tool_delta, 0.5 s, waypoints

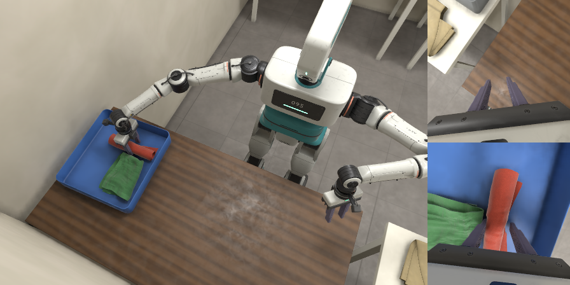R -427 1345 725, 0 100 0, 39 0 92, 64. L 444 1196 327, 8 97 -25, -96 0 -29, 45. Base. Camera 1371, -2 87 48, 100 2 0

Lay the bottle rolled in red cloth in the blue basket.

R500500470 L500500500 B500500500
